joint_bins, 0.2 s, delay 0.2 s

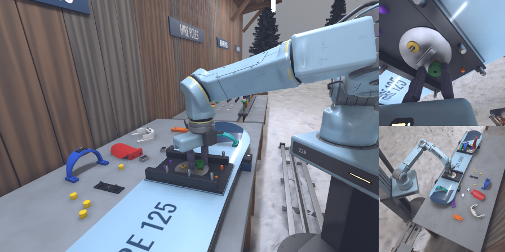R joints -43 74 -80 106 50 91 165, 564 -18 77, 1 0 -100, -95 -31 0, 32. Torso joints 568. Base. Camera 715 425 325, -25 -92 -30, -96 28 -7

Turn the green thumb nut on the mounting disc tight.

130 122 133 129 127 120 104 113 128 128 128 128
